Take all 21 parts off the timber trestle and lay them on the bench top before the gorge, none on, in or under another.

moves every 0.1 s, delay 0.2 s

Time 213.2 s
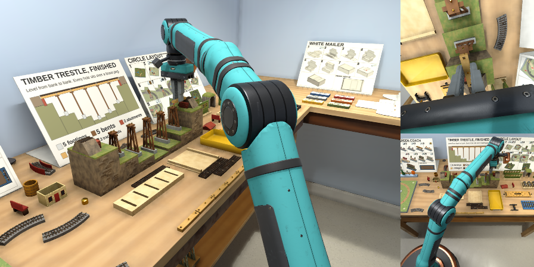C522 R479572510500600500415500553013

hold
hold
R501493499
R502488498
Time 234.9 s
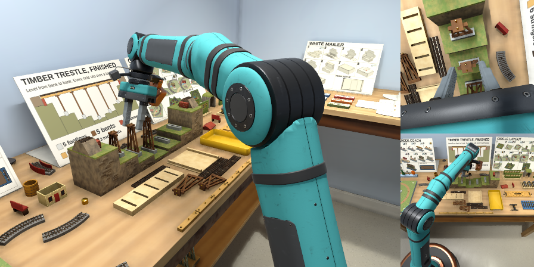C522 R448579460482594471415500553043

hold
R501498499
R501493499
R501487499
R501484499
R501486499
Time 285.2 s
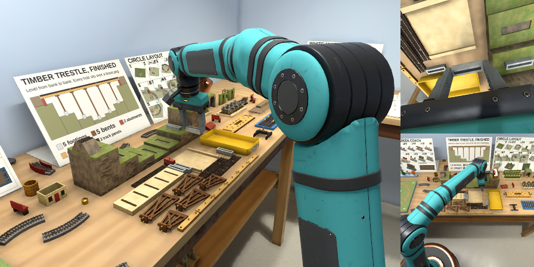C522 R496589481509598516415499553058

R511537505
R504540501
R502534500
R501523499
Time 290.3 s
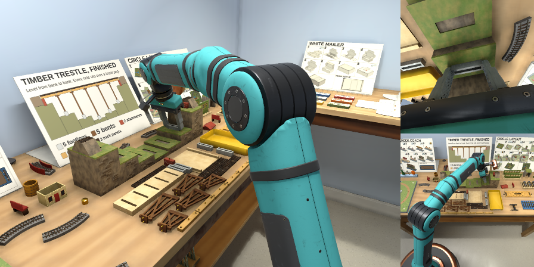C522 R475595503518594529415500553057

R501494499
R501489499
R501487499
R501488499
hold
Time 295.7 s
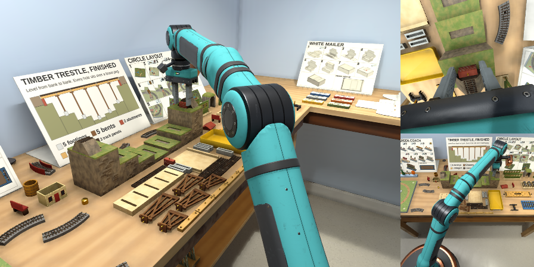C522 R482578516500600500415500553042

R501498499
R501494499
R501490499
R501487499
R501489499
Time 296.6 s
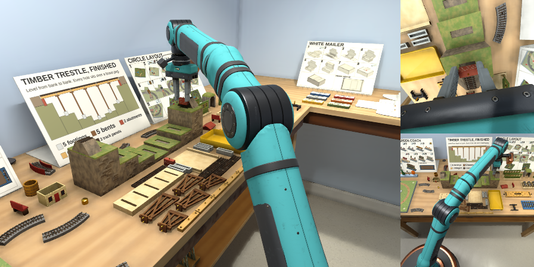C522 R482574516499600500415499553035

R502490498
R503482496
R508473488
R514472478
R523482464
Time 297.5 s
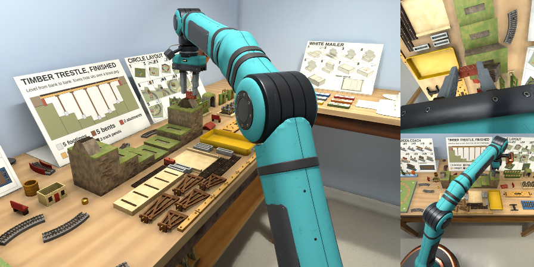C522 R491566502499600500415499553035

R530533454
R528538457
R525542461
R520547468
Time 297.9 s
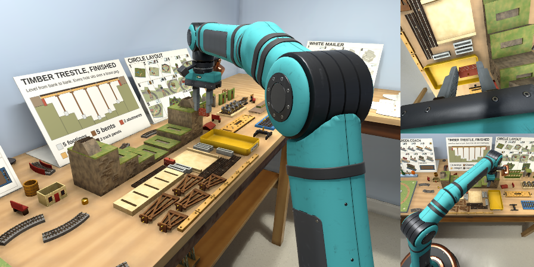C522 R503577485499600500415499553035

R516550475
R511547483
R506539490
R503526496
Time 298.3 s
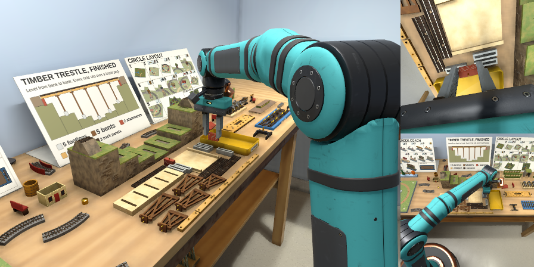C522 R510595474499600500415499553035

R501516498
R501507499
hold
hold
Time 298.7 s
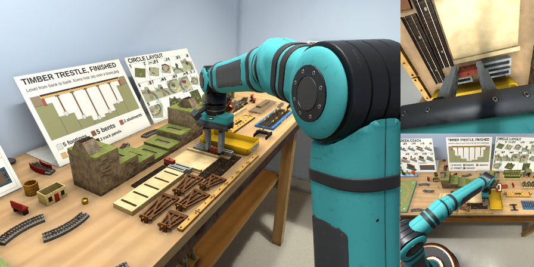C522 R511605472499600500415499553035

R500500499499500499515
R500500499499500499510
hold
R501498499
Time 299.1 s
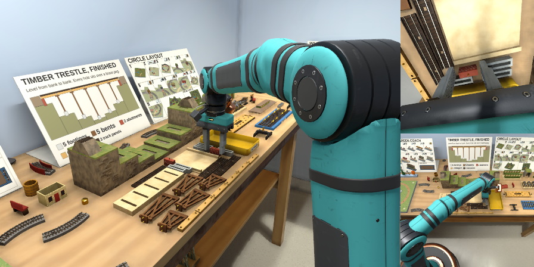C522 R511605472500600500415500553050

R501493499
R501486499
R501471498
R502455497
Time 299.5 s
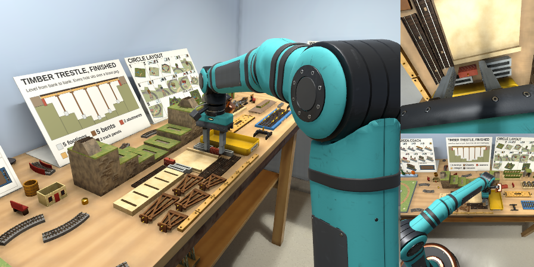C522 R511604472500600500415500553045

R506442494
R510438489
R514441485
R515448484
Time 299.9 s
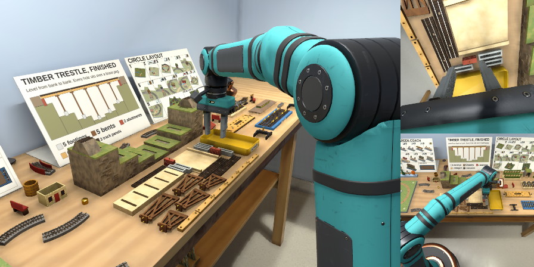C522 R512588471500600500415500553045

R514459485
R510472489
R506483493500500500500
hold
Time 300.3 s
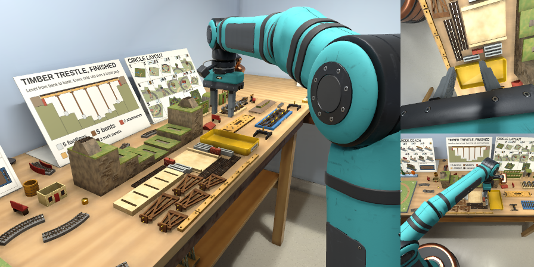C522 R517570466500600500415500553045

hold
hold
hold
hold
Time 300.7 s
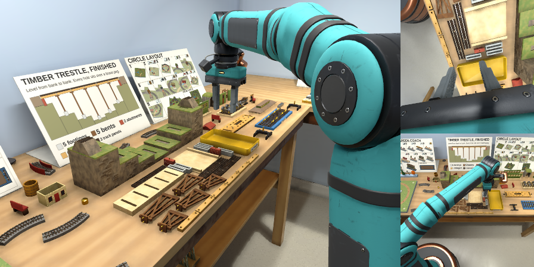C522 R518568465500600500415500553045

hold
hold
hold
hold
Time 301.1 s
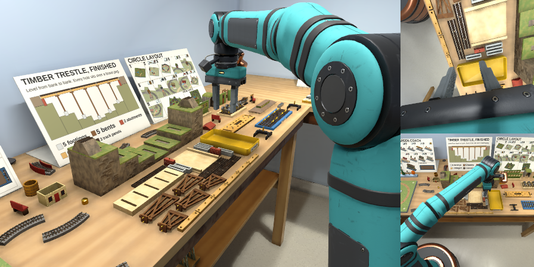C522 R518568465500600500415500553045

hold
hold
hold
hold
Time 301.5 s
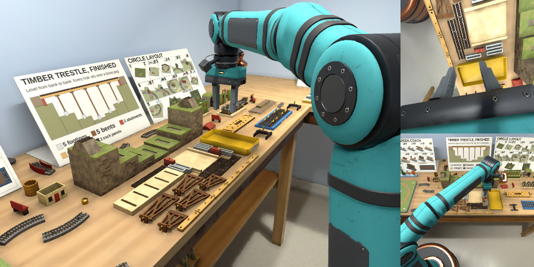C522 R518568465500600500415500553045

done
